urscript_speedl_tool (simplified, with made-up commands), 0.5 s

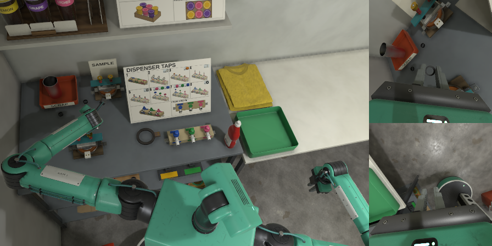R 725 1285 474, 0 100 0, 2 0 -100, 17. L -345 1297 827, -24 75 62, 69 58 -44, 24. Base. Camera 1453, 8 85 52, 100 -10 0

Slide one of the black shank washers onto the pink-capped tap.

right: speedl(in_tool([0.000, 0.000, 0.000, 0.00, 0.00, 0.00]), a=5)
right: rq_move(216)
left: speedl(in_tool([0.133, 0.156, -0.087, 0.07, 0.05, 0.72]), a=5)
left: rq_move(220)
set_base([0.000, 0.000, 0.000])
